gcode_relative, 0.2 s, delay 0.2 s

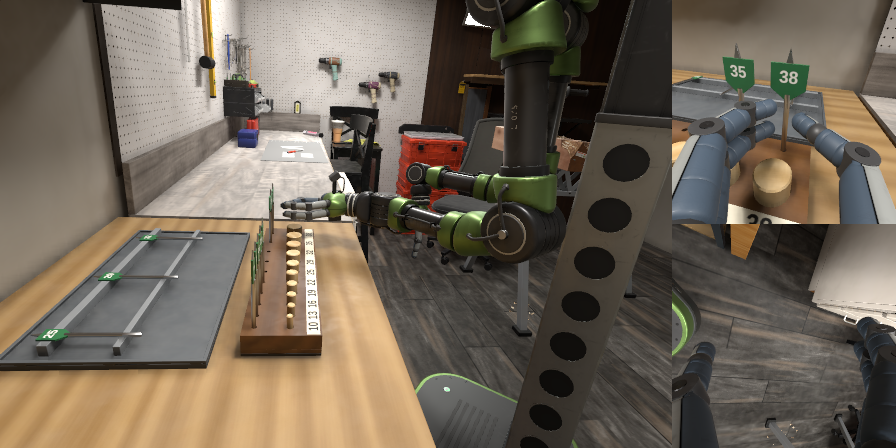R 416 -230 691, 37 -5 -93, 84 -41 36, 126, tips 0 -75 146, 12 74 147, -12 74 147. L 503 268 897, 61 79 -3, 79 -61 -3, 14, tips 0 16 145, 12 -15 147, -12 -15 147. Base. Camera -89 927 1177, 53 -78 -34, -81 -58 6

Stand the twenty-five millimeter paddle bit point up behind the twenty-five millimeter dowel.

T2 G91 G1 X5.7 Y17.6 Z29.7 A0.2 B-2.0 C-4.6 S14.4
